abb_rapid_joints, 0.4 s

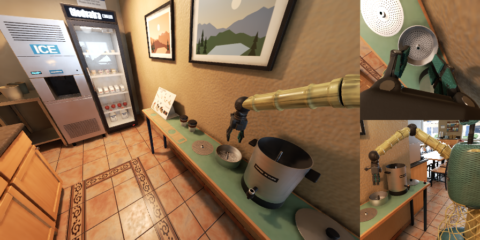R joints 127 20 43 91 -55 -61 41, 823 -81 978, 7 0 -100, 13 -99 1, 56. Torso joints 580. Base. Camera 135 31 1454, 81 30 -50, 34 -94 0
MoveAbsJ [126.8,20.5,43.4,90.9,-55.1,-60.7,40.6], vmax, fine, tool0;
g_MoveTo 56.2;
Set_torso [580.2];
Set_base [0.0,0.0,0.0];

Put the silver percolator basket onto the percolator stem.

MoveAbsJ [120.2,18.8,42.8,88.2,-55.5,-59.6,37.2], vmax, fine, tool0;
Set_base [0.2,0.0,0.0];
